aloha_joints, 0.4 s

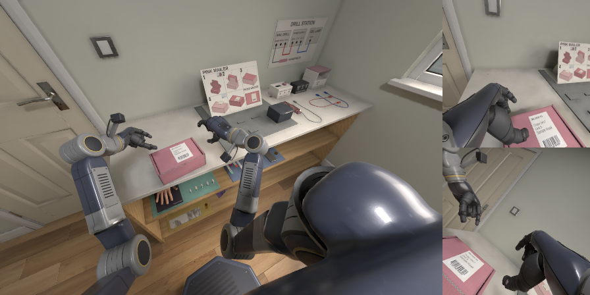R joints -30 23 62 115 44 -72 -51, 543 -226 190, 68 23 -69, 66 22 72, 40, tips 17 8 125, 15 84 126, 6 43 74, -10 40 66, -22 39 59. L joints -21 46 14 81 17 -80 27, 621 -22 177, 2 -67 -74, -100 -3 -1, 39, tips 15 -9 124, 15 -84 126, 6 -43 74, -10 -40 66, -21 -39 60. Torso joints 509. Base. Head -31 46. Camera 102 -41 592, 59 -36 -72, -51 -86 0
[-0.359, 0.808, 0.245, 1.420, 0.293, -1.389, 0.466, 0.41, 0.015, -0.009, 0.124, 0.015, -0.084, 0.126, 0.006, -0.043, 0.074, -0.010, -0.040, 0.066, -0.021, -0.039, 0.060, -0.518, 0.405, 1.078, 2.012, 0.763, -1.263, -0.887, 0.42, 0.017, 0.008, 0.125, 0.015, 0.084, 0.126, 0.006, 0.043, 0.074, -0.010, 0.040, 0.066, -0.022, 0.039, 0.059, 0.509, 0.000, 0.000, 0.000, -0.541, 0.801]

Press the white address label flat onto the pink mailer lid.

[-0.321, 0.802, 0.259, 1.519, 0.281, -1.486, 0.488, 0.41, 0.015, -0.009, 0.124, 0.015, -0.084, 0.126, 0.006, -0.043, 0.074, -0.010, -0.040, 0.066, -0.021, -0.039, 0.060, -0.245, 0.567, 1.016, 1.930, 0.835, -1.555, -0.974, 0.41, 0.015, 0.009, 0.125, 0.015, 0.084, 0.126, 0.006, 0.043, 0.074, -0.010, 0.040, 0.067, -0.021, 0.039, 0.060, 0.509, 0.000, 0.000, 0.000, -0.540, 0.801]
